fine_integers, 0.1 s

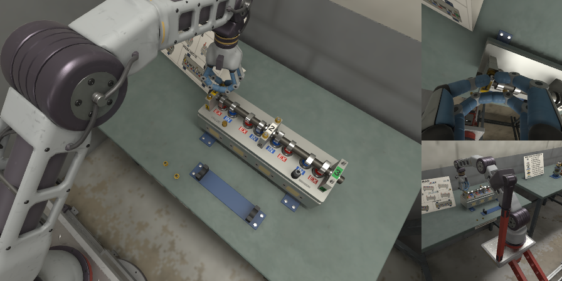R 914 23 1059, -18 -7 -98, 37 -93 0, 5, tips 16 -9 130, 18 12 132, -18 5 129, -18 -5 129. Base. Camera 558 -249 1639, 32 28 -91, 65 -76 -1
91422,2300,105856,30373,5760,-2898,531,1551,-928,12970,1842,1203,13168,-1842,499,12896,-1842,-509,12870,0,0,0

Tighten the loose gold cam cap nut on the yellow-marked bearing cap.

91116,3180,105558,31333,-2331,-3123,0,1918,1091,11256,1642,-2187,9869,-1842,-2399,10253,-1842,2373,10235,1,2,2
